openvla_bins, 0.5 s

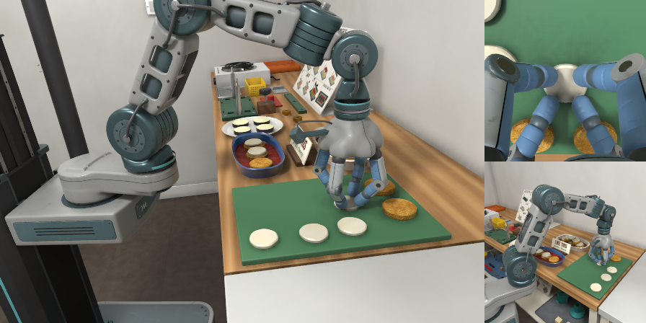R 202 64 673, 8 90 42, 62 -38 69, 28, tips 0 -24 156, 24 0 156, 0 24 156, -23 0 156. Base. Camera 390, -8 -91 -42

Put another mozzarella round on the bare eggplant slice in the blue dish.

128 126 127 128 128 128 21 128 128 128 128 128 128 128 128 128 128 128 128 128 128 128
